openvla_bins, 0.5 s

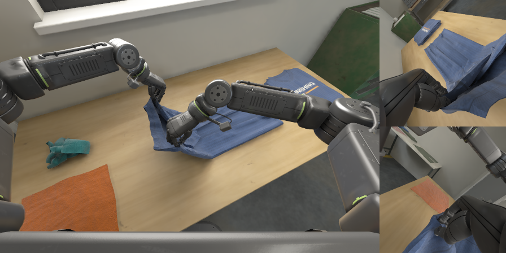R -41 55 494, -19 64 75, -89 21 -41, 0, tips 12 29 104, 18 40 105, 4 39 105, -10 38 103, -24 40 92. L -127 -99 603, -19 64 74, -89 21 -41, 0, tips 13 -35 105, 19 -44 106, 3 -41 105, -11 -38 102, -23 -40 91. Base. Head 0 54. Camera 1428, 0 -58 -82

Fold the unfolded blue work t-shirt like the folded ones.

127 128 128 128 128 128 0 128 128 128 128 128 128 128 128 128 128 128 128 128 128 128 128 128 128 128 128 128 0 128 128 128 128 128 128 128 128 128 128 128 128 128 128 128 128 128 128 128 128
